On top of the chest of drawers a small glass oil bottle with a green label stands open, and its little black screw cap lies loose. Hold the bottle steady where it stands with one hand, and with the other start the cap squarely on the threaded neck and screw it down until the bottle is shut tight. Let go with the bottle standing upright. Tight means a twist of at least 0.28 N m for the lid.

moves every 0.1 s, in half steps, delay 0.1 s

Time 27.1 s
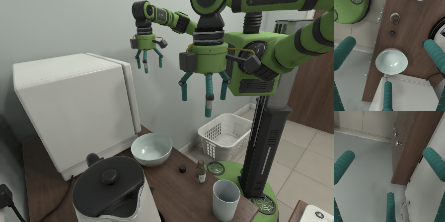C528 R477548437500600500492500400102e516504494 L521549344500600500492500400102e587497323

hold
R500504500 L500504500
R500516500e500516500 L500516500e500516500
R500534500e500534500 L500534500e500534500
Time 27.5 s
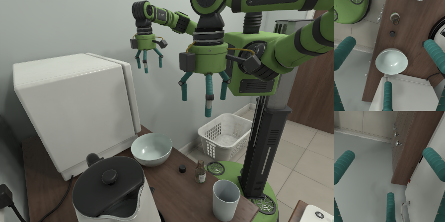C528 R477548437500600500492500400102e516504494 L521549344500600500492500400102e587497323

R500554500e498552500 L500554500e500552500
R500570500e498562502 L500570500e500562498
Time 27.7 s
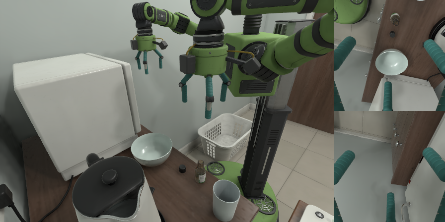C528 R477550437500600500492500400102e516506494 L521551344500600500492500400102e587498322

R500570500e498564502 L500568500e500564498
R500566500e498564502 L500566500e500562498
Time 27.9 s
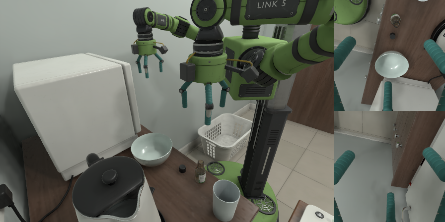C528 R477555437500600500492500400102e516510494 L521556344500600500492500400102e587503322

R500558500e500560500 L500558500e500558500
R500558500e500558500 L500560500e500558500
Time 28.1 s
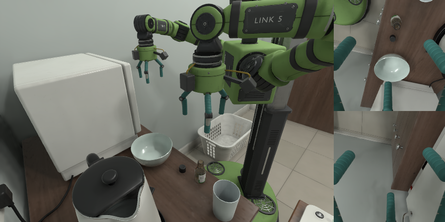C528 R477560437500600500492500400102e516515494 L521561344500600500492500400102e587508322

R500558500e500558500 L500558500e500558500
R500556500e500556500 L500556500e500558500
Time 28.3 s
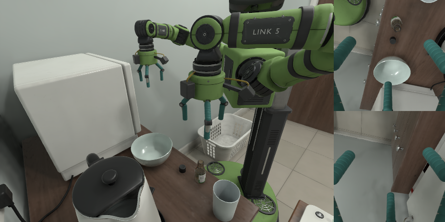C528 R477565437500600500492500400102e516520494 L521566344500600500492500400102e587512322

R500546500e502552498 L500546500e500554502
R500530500e503538495 L500530500e500540502
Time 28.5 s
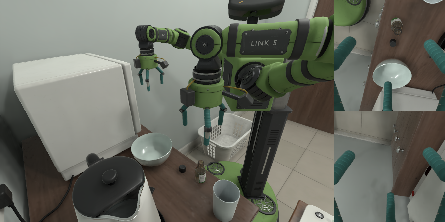C528 R477569437500600500492500400102e516524494 L521570344500600500492500400102e587517322

hold
hold
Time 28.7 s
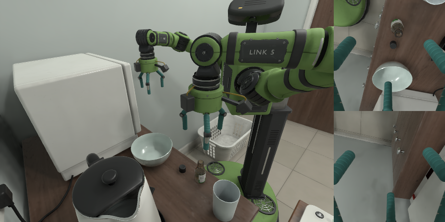C528 R477572437500600500492500400102e516528494 L521573344500600500492500400102e587521322

hold
hold
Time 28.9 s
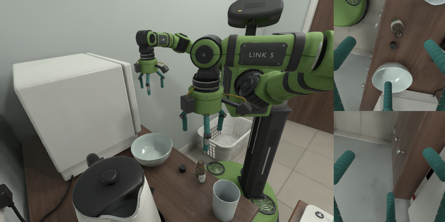C528 R477573437500600500492500400102e516529494 L521574344500600500492500400102e587522323

R517508484490516500460 L492506502500488500460
R535512463475532499460 L485510505500472500460
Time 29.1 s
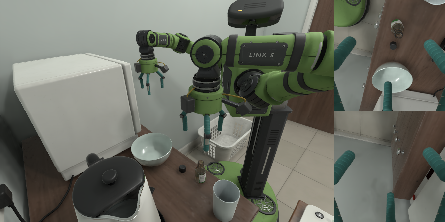C528 R477573437500600500492500400102e516529493 L521574344500600500492500400102e587522323

R560520437458554497460 L476516510500452500460
R578524419445572492462 L468520513500436500460
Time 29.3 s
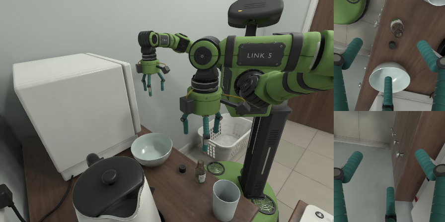C528 R479574434499600494483494402072e516529495 L520575345500600500499500400075e587521323

R594528401434584482500 L464526514500424500481
R602528391426590474500 L462532513500416500500
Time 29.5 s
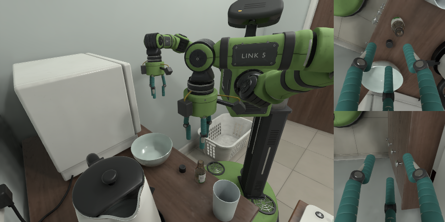C528 R485576428498598480465480408047e516530500 L517576346500600500516500401045e585519324

R607530386422592464500e502526563 L464538512500412500500e461460527
R605528384420588456500e503522549 L466540512500412500500e460460530
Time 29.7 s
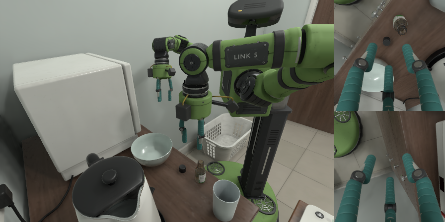C528 R493578420497593462443467424047e516532506 L514579347500600500538500407044e581516325

R597526394428576453500 L470538511500422502500e465470524
R586524407434562451500 L476534510500430502500e469492507
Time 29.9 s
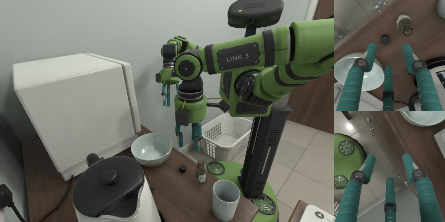C528 R498580413495586449428461442047e516533510 L512581347501600500554499416044e578513328

R574520418440550454500e501496496 L481532506500438502500e475502499
R568522421444542453500e489520486 L485532505500442500500
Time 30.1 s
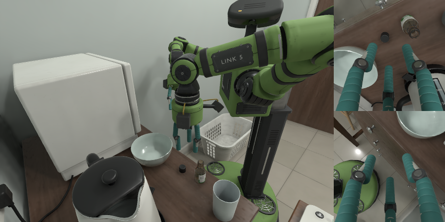C528 R505582405494576435415462464047e516534511 L510584348500600500569500428044e576511329

R566522421446538451500e472578484 L486532503500444500500
R568526421445534449500e458654477 L489532505500444500500e477496505
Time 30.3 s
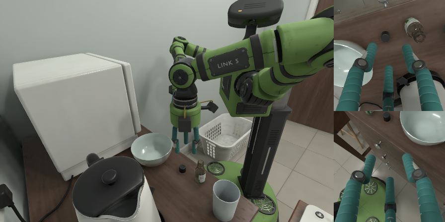C528 R511584398493564423406470484047e516534511 L509587349500600500582500443044e574512329

R563526416444534443500 L489540505500446500500e478508495
R555524410441532439500 L489548505500448500500e475514491
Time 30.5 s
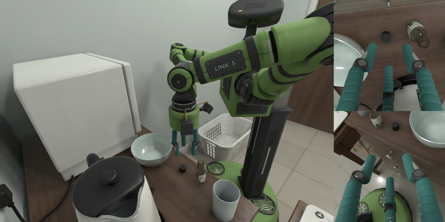C528 R517586392494554416402482495047e513543509 L508589349500600500590500456044e572511330

R542522413449528448500 L490554502500460500500
R528522426463518465500 L494552501
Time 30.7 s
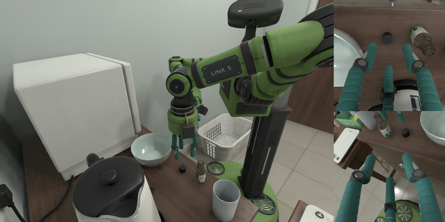C528 R521588385495541409400498505047e510560506 L507593350501600500595500468044e570512329

R513518450 L496540501
R506512472 L498524502500496502500
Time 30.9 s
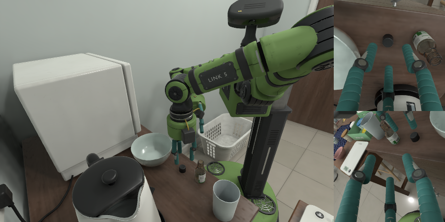C528 R523590379493533406401508510047e511577501 L506597350501600500597499475044e568513329

R503504487498502498500
R501502496
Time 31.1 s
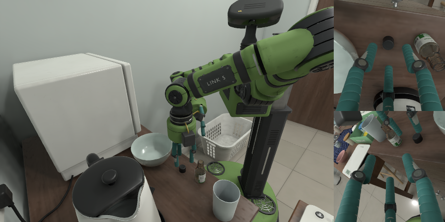C528 R524591377493531405401510511047e512582499 L506599350500600500597500476044e566513328

hold
hold
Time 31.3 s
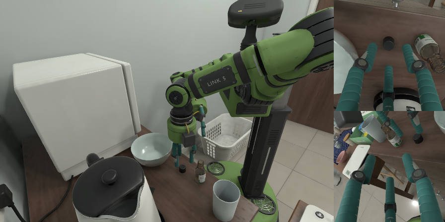C528 R524591376493531405401510511047e513582498 L506599350500600500597500476044e566514328

L500510500
L500520500
L500530500
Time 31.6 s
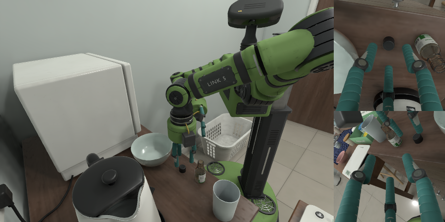C528 R524591376493531405401510511047e513583498 L506599350500600500597500476044e566514328

L500536500
L498538500
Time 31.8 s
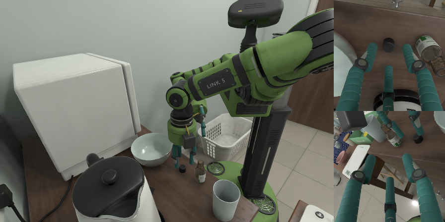C528 R524591376493531405401510511047e513583498 L506601350500600500597500476044e566514328

L500538500
L500532500
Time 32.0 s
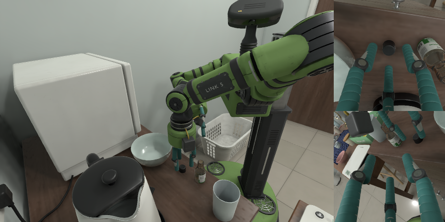C528 R524591376493531405401510511047e513583498 L506604350500600500597500476044e564515327

L500524500
hold
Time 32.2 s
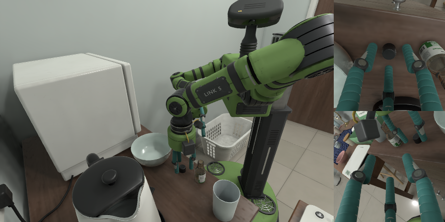C528 R524591376493531405401510511047e513583498 L506607350500600500597500476044e563516327

hold
hold
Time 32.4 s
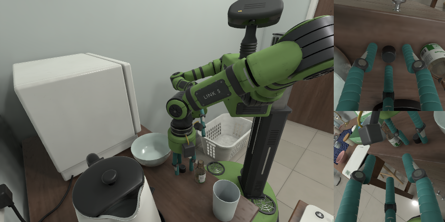C528 R524591376493531405401510511047e513583498 L506609350500600500597500476044e562516327

hold
R500500500500500500503 L500502500500500500460
L500502500500500500460
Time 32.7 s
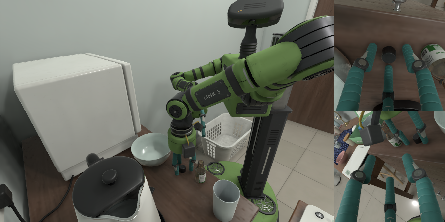C528 R524591376493531405401510511047e513583498 L506609350500600500597500476044e562517327

L500500500500500500460
L500500500
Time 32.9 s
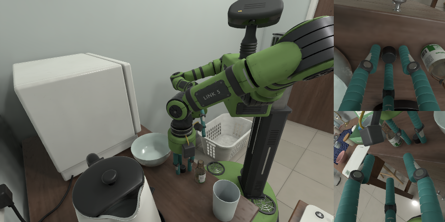C528 R524591376493531405401510511050e513583498 L506609350500600500597500476023e562517327

hold
hold
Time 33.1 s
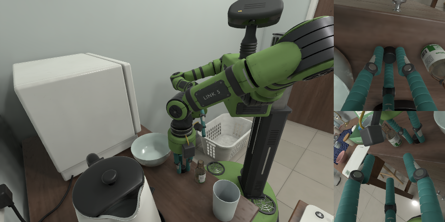C528 R524591376493531405401510511050e513583498 L506609350500600500597500476022e562517327

R500500498 L500498500
R498504490 L502484500
R498510480 L502466498500496500500
R496516466 L505452495500484500500
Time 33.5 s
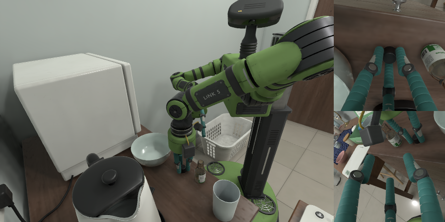C528 R524591376493531405401510511050e513583498 L506609350500600500597500476022e562517327

R496520456 L507446494500472500500
R496524446e505514450 L512444491500462500500
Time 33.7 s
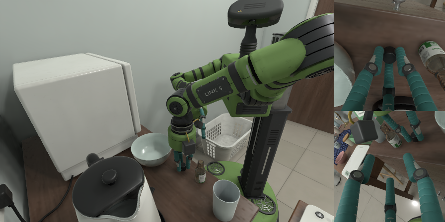C528 R523592374493531405401510511050e513583496 L506605350500600500597500478022e564515327

R495528442e506512445 L514444489500456500500
R494528438e508512443 L517444486500454498500e538476514
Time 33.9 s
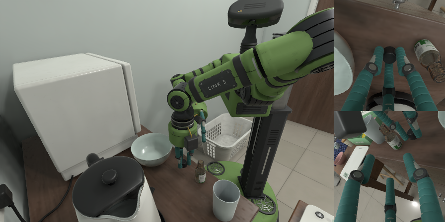C528 R523594370493531405401510511050e513585492 L507601349500600500599500487022e567513328

R494528438e510512442 L519444483500452498500e542490505
R494526436e512512442 L521444483500452498500e544502496
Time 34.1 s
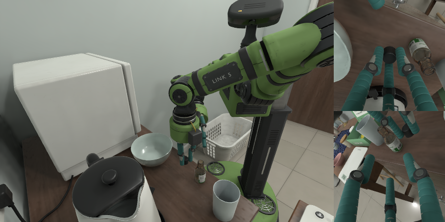C528 R523596365493531405401510511050e513585488 L508597348500600500600500499022e570511330

R494528438e513512442 L520444481500452500500e545508490
R495526442e514510445 L524446480500452500500e545512490
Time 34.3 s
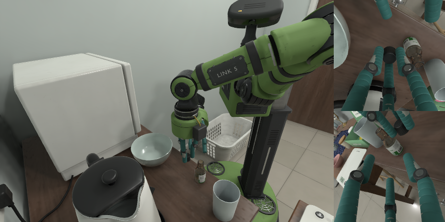C528 R522598361493531405401510511050e514586483 L510592347500600500599500512022e573511330

R494522448e514506452 L526448480500452500500e545512490
R497516458e512504460 L528450477500452500500e545506498
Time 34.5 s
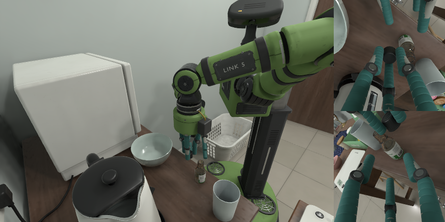C528 R522600356493531405401510511050e515587479 L511588345500600500597500524022e577512329

R497512468e509502469 L528452477500452500500e543506499
R498508480e506502480 L529458475500456498500e541508499
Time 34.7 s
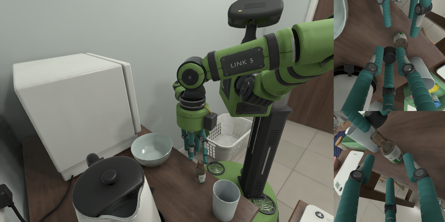C528 R521601353493531405401510511050e516587475 L513585344500600500594500533022e580512328

R500504490e504502489 L528466477500460498500e537506500
Re501500496 L522482481500468498500
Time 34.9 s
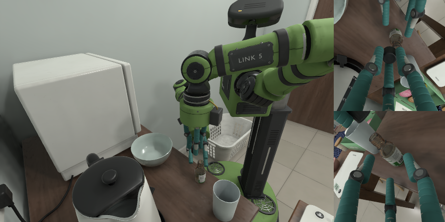C528 R521602350493531405401510511050e517587474 L516580342500600500588500548022e584513328

L517496486500476500500
L510504492500484500500
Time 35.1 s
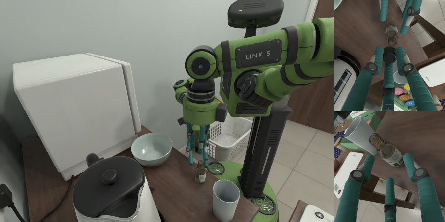C528 R521603349493531405401510511050e517587473 L518578340500600500583500556022e586513328

hold
hold
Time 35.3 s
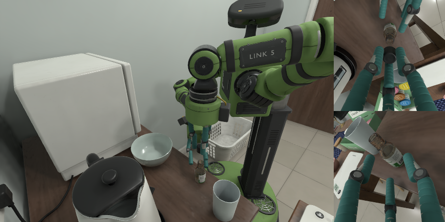C528 R521603349493531405401510511050e517587473 L519578339500600500580500560022e587513329

hold
hold
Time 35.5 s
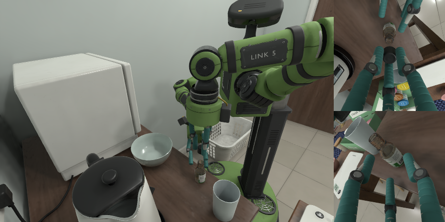C528 R521603349493531405401510511050e517587473 L519579339500600500579500562022e588513329

R498500492
R498502484
R498504474
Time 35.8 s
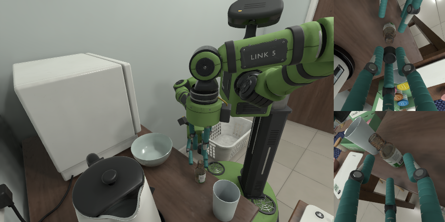C528 R521603349493531405401510511050e517587473 L519579339500600500579500562022e588513329

R499506469
R499508467
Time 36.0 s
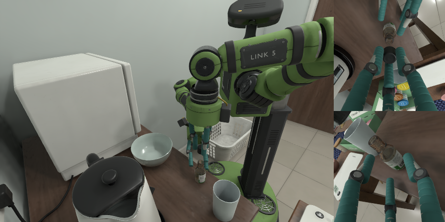C528 R521603347493531405401510511050e517587471 L519579339500600500579500562022e588513329

R499508467
R498508472
